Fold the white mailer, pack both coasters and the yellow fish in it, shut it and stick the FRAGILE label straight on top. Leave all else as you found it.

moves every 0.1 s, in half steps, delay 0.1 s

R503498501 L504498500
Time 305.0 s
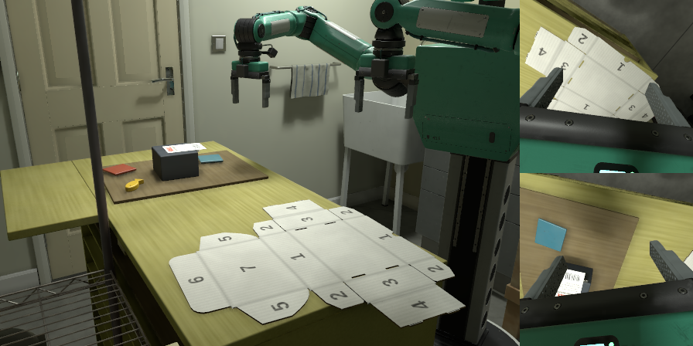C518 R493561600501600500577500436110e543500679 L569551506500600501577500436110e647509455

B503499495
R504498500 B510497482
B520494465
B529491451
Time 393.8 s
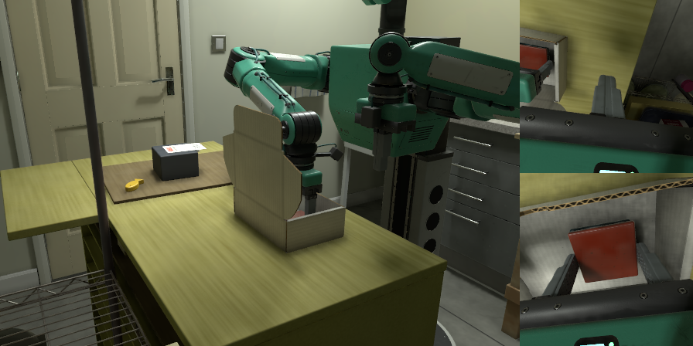C518 R522610491500600500550500413076e490530575 L557569460500600500550500414000e646534441

hold
hold
hold
hold
hold
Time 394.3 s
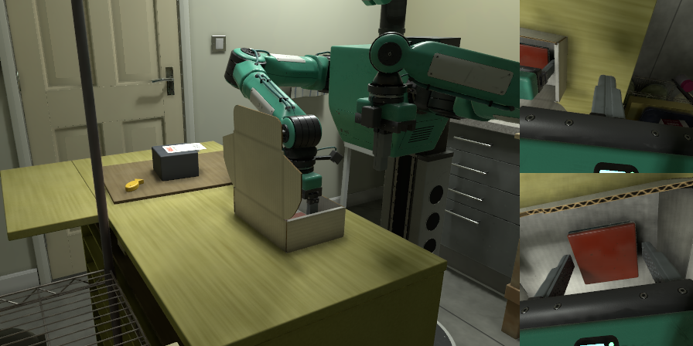C518 R522611491500600500550500413090e490531575 L558568460500600500550500414000e646534441

hold
R501468502
R500434504
R497400512
R488384527e487438530
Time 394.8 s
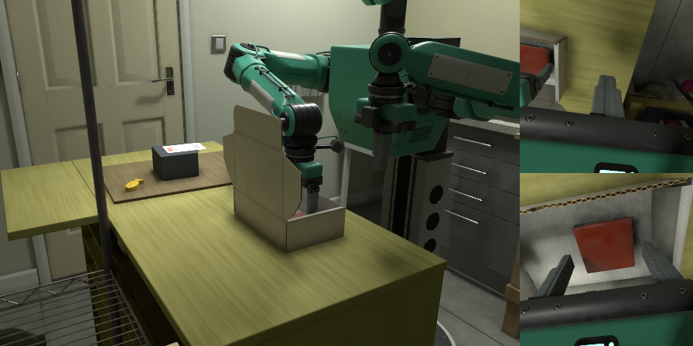C518 R522602491500600500550500413090e490527576 L557568460500600500550500414000e646534441

R472398559e468436556
R457428590e449450582
R446462610e438472600
R440486619500500500469e437484609
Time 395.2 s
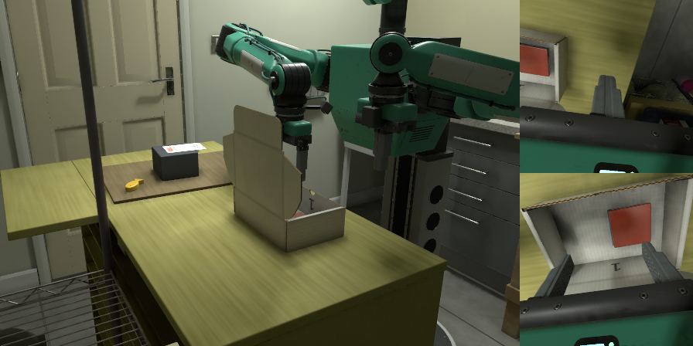C518 R515584504500600500550500413090e483514588 L558568460500600500550500414000e646534441

R439498624502496499500e442494614
R441498623502488499500e449498617
R441500623502480499500e456504621
R439500622502474499500e463512622
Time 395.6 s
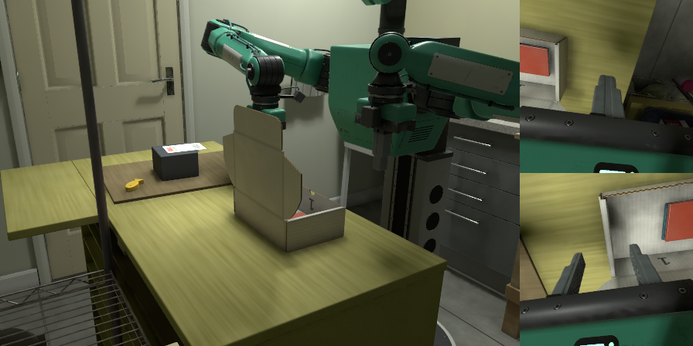C518 R502582529500600500555500416059e470512613 L558568460500600500550500414000e646534441

R426502614502472499500e472514622
R412504601500472500500e480518616
R394504576501472502500
R381504551503470501500
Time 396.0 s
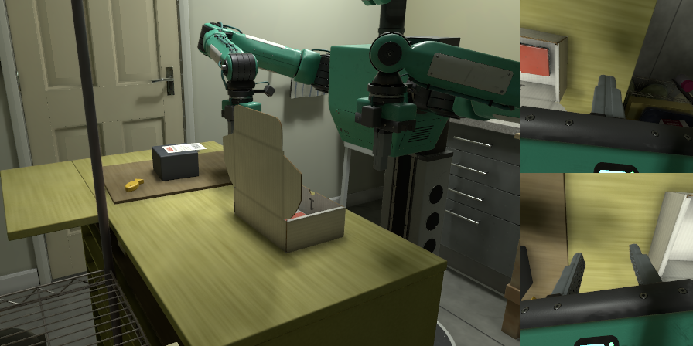C518 R485583552500600499571499429059e464514639 L558568461500600500550500414000e646534441

R374506526503470501500
R369506511503472501500e495524513
R366506505501472502500e496520495
R366506503500472500500e495520485
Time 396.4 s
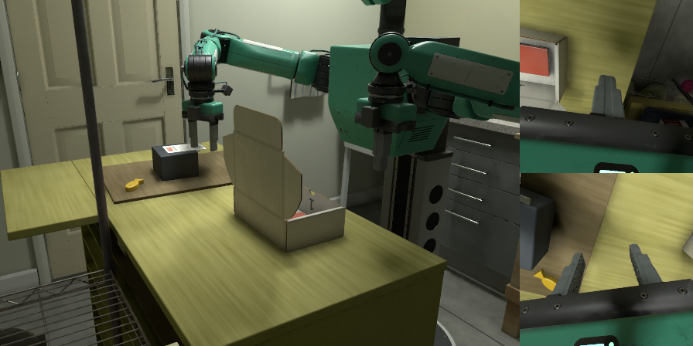C518 R458584556501600500584500446059e462519649 L557568460500600500550500414000e646534441

R366506503501472502500e495522474
R367506503499472503500e494524463
R367506503499472503500e497522453
R372504503501470502500
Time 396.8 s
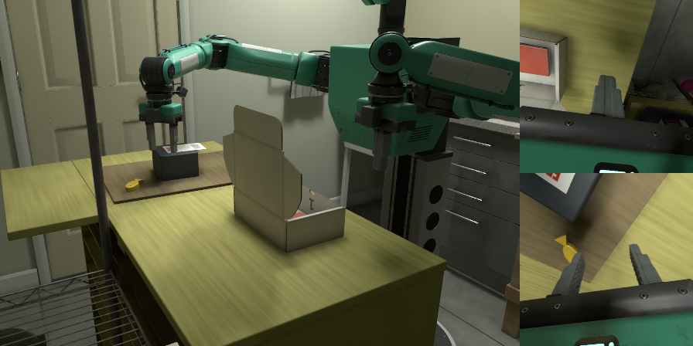C518 R429586556501600500593499464059e461524645 L557568460500600500550500414000e646534441

R396504503501470502500
R430502501499474503500
R466500502499484503500
R489498500
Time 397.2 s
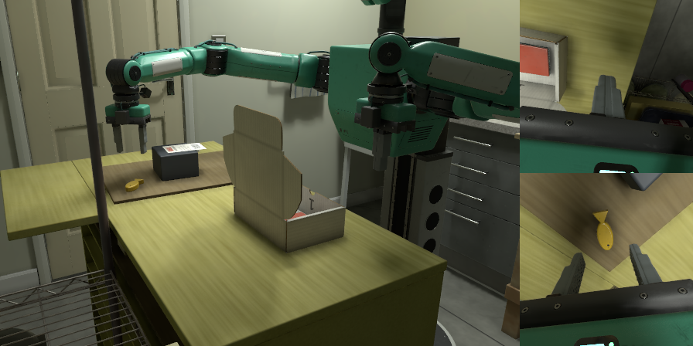C518 R410587557501600500599499483059e461528636 L557568460500600500550500414000e646534441

hold
hold
hold
hold
R503500503
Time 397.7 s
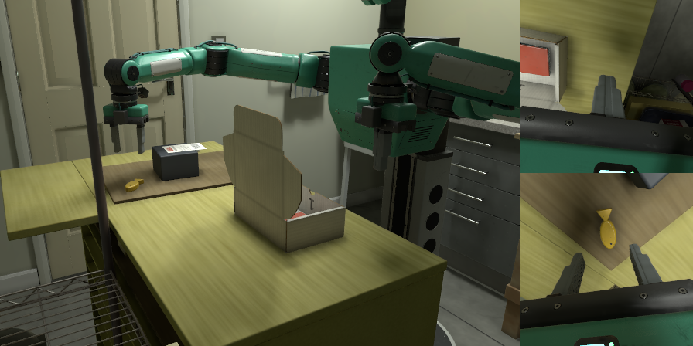C518 R409587556500600500599500485059e461528634 L557568460500600500550500414000e646534441

hold
hold
hold
R501544493
R500590485500502500500e499542470
